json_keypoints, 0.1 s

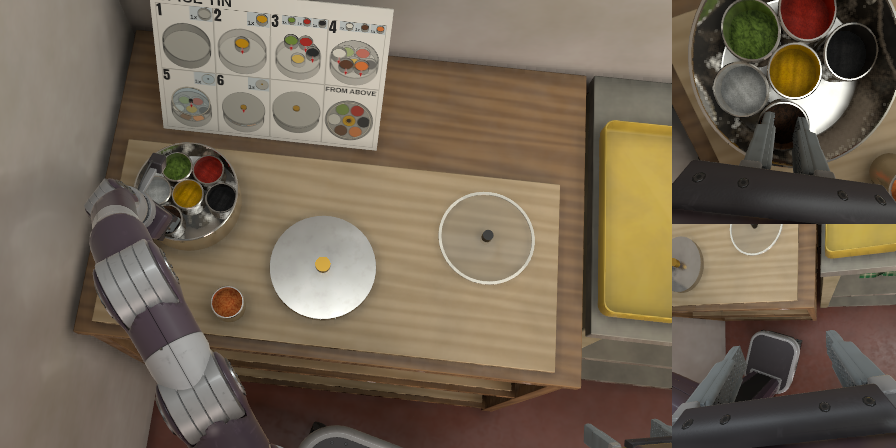R 311 -264 279, 30 31 -90, 41 -90 -18, 94. L 423 543 67, 25 -7 -97, -26 -97 1, 24. Base. Camera 126 115 1423, 28 9 -96, 35 -94 1
{"right": {"points": [274.7, -301.6, 387.2, 287.6, -212.8, 289.2, 334.1, -315.0, 269.2]}, "left": {"points": [393.7, 552.1, 183.1, 417.5, 521.8, 67.3, 429.1, 564.5, 67.0]}, "base": [0.0, 0.0, 0.000]}

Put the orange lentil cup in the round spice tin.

{"right": {"points": [274.6, -301.7, 387.2, 287.5, -212.8, 289.3, 334.0, -314.9, 269.2]}, "left": {"points": [393.4, 552.2, 203.1, 417.1, 521.8, 87.3, 428.7, 564.6, 86.9]}, "base": [0.1, -0.2, 0.000]}
